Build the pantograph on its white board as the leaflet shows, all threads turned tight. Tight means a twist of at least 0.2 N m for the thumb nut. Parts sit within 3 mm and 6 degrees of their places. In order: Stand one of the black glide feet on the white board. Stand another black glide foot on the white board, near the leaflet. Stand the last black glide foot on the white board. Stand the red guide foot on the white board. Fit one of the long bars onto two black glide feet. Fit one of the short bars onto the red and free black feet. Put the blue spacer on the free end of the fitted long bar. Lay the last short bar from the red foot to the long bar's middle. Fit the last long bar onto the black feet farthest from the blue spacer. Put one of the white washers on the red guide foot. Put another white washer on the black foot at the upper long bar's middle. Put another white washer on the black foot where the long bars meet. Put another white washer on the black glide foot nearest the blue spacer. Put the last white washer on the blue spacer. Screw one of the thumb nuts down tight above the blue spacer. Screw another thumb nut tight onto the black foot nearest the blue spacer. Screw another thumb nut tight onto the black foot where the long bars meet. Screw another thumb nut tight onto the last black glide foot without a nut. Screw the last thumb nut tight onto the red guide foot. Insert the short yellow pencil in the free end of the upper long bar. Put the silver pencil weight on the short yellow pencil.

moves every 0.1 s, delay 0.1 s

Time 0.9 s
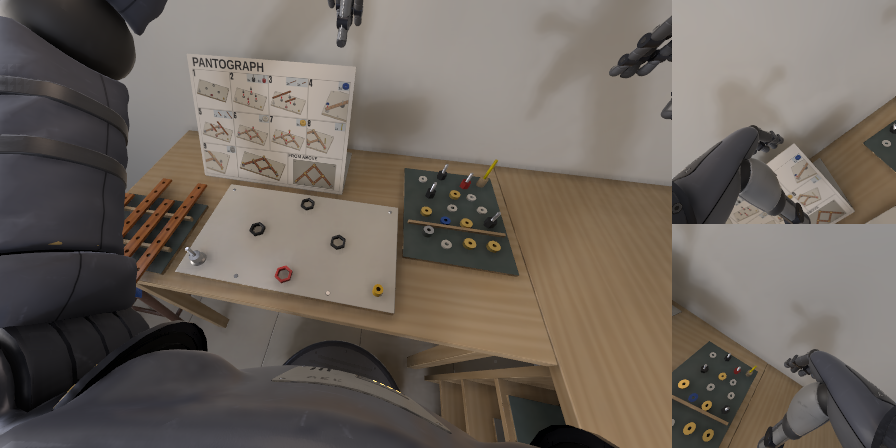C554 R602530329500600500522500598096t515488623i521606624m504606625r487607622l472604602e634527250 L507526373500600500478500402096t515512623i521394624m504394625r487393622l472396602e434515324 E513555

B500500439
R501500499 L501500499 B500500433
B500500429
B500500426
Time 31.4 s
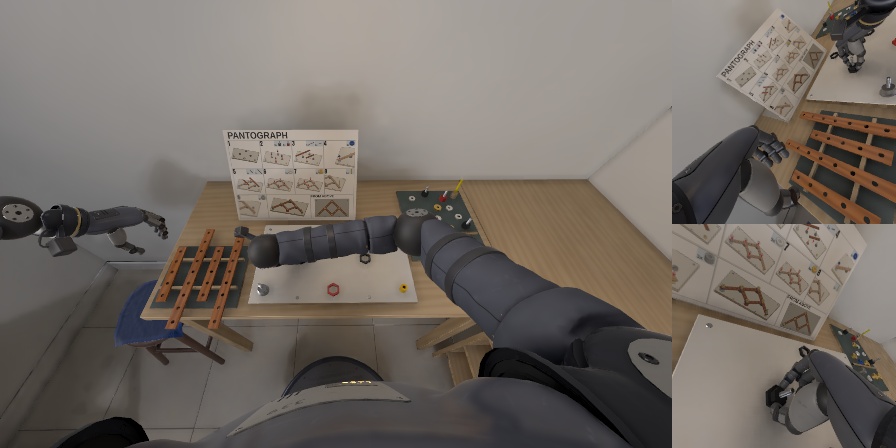C552 R475645333499600500550500587012t515528624i515566625m507545563r490542556l478542551e543588316 L383619327500600500445500417042t515482624i521425625m504425625r488424622l472422609e364555232 E491553

R510464506m500499507l500499503e509478513
R522467515m500499507r500499507l501498505e520464519
R535477522m500500506l500500503e532463518
R542488526499501500500m500500505r500500504l500500503e541477510
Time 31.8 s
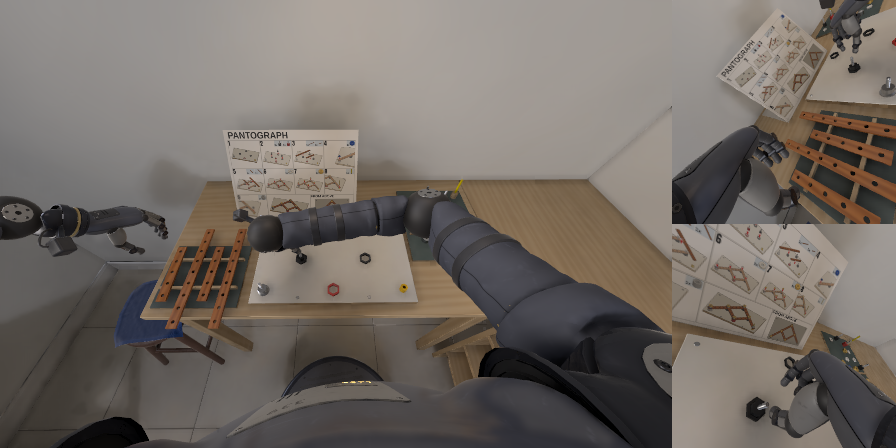C552 R482632338499600501550500587019t515523624i515571626m507543570r490540562l478540556e552574323 L383619327500600500445500417042t515482624i521425625m504425625r488424622l472422609e364555232 E491553

R545497528m500500502r500500502l500500502e543489503
R545501528500501500500m500501502r500500502e543493499
R545501528e541493497
R545501528l501500501e539492495
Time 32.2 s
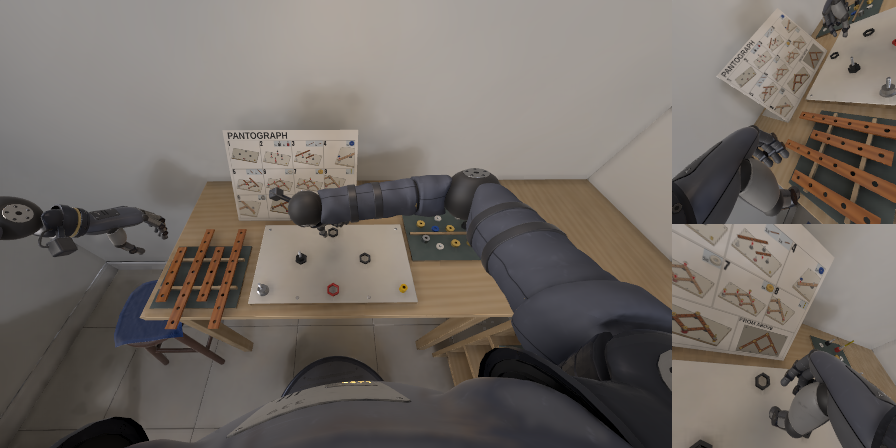C552 R502630350499600500551500586019t515523624i515571626m507543574r490540566l478540558e571570323 L383619327500600500445500417042t515482624i521425625m504425625r488424622l472422609e363555232 E491553

R545501528500501500500e537492493
R545502528e536492491
R544502528l500499501e533497489
R544501528500501499500e530499488
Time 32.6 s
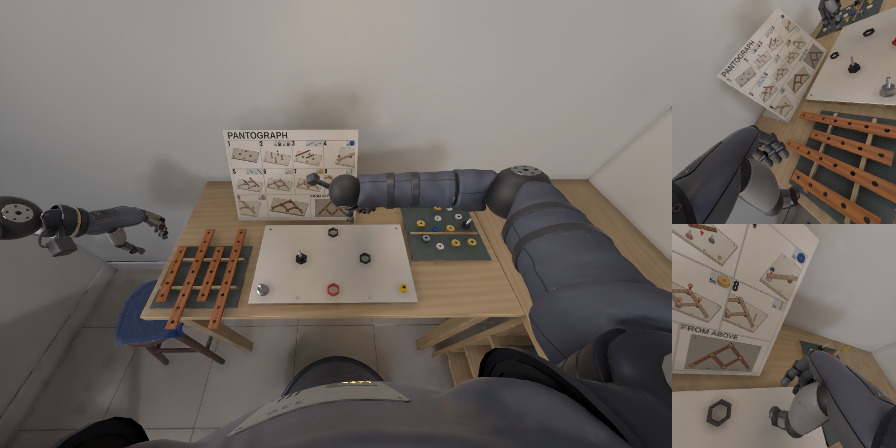C552 R522631363499600500552501586019t515523624i515571626m507544574r490540566l479540559e587567319 L383619327500600500445500417042t515482624i521425625m504425625r488424622l472422609e364555232 E491553

R545501528e527497488
R545501528e526494488
R545501528e522495489
R545501527501501500500e519495490
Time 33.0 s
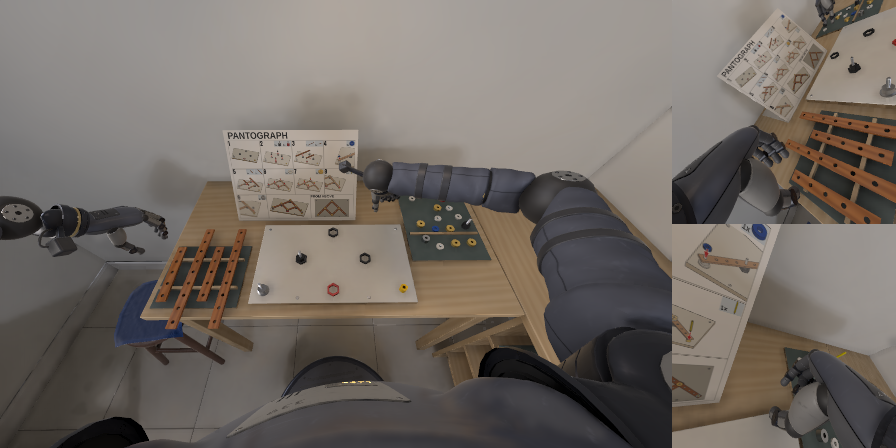C552 R542631376500600499552501585019t515523624i515571626m507544574r490540566l479539560e598566314 L383619327500600500445500417042t515482624i521425625m504425625r488424622l472422609e364555232 E491553

R544502527e516495491
R544502528500501500500e512496493
R544501528e509498494
R544500528e507498495
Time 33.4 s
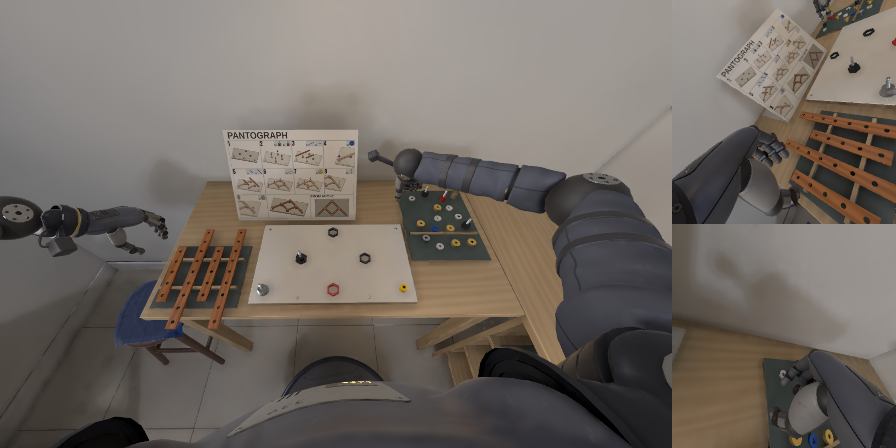C552 R561632388500600499553501585019t515523624i515571626m507544574r490540566l479539560e604564311 L383619327500600500445500417042t515482624i521425625m504425625r488424622l472422609e364554232 E491553

R545502528501501500500e503498499
R544503528
R541504525
R530506518
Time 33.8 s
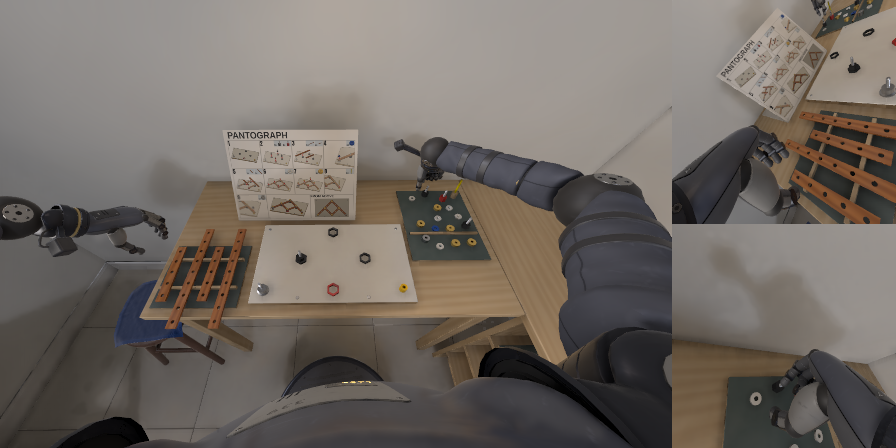C552 R581633401500600500554501584019t515523624i515571626m507544574r490540566l479539560e604564311 L383619327500600500445500417042t515482624i521425625m504425625r488424622l472422609e364554232 E491553

R518508512
R507508505
R502506501500501500500
R500503500
